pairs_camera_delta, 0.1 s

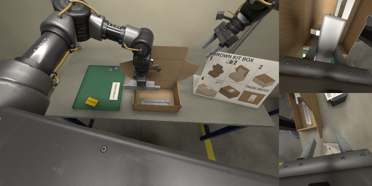R 343 -217 573, -42 46 78, 4 -85 52, 60. L 12 -46 668, 0 49 87, -5 87 -49, 44. Base. Head 14 59. Camera 701, 0 -52 -85

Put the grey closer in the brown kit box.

R: position x=+0 y=+0 z=-1 rotation rx=+0.0 ry=+0.0 rz=+0.1 | L: position x=+58 y=+1 z=-5 rotation rx=+0.2 ry=+0.3 rz=-0.1 grip=-10 | base forward=+0 left=+0 turn_left=+0.0 | head pan=-0.2 tilt=+0.0
